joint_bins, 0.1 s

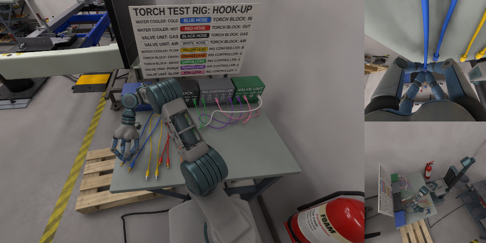R joints -25 -3 49 83 -73 59 -111, 380 387 53, -64 22 -74, -74 -42 52, 9, tips 0 -19 155, 18 0 156, 0 9 151, -8 0 151. Torso joints 578. Base. Head -6 49. Camera 18 155 687, 66 -7 -75, -10 -100 0

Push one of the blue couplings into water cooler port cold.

126 128 114 133 142 131 146 0 128 129 127 126 128 126 128 126 127 130 128 127 128 128 128 128 128 128
